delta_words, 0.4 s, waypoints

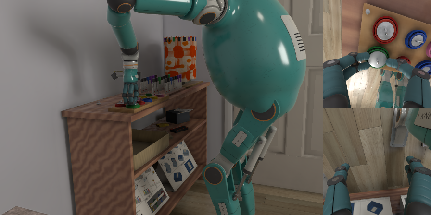R 376 730 1609, 0 100 -1, -51 -1 -86, 126, tips 0 -75 146, 12 74 147, -12 74 147. L -128 246 1276, 0 100 0, 23 0 97, 32, tips 0 26 130, 12 -23 131, -12 -23 131. Base. Camera 995, -1 20 98, 100 3 0

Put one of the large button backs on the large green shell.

R right 0i500500500m500500500 L left 1 up 7 near 2 open 4t500502500i500497500m500497500 B500500500
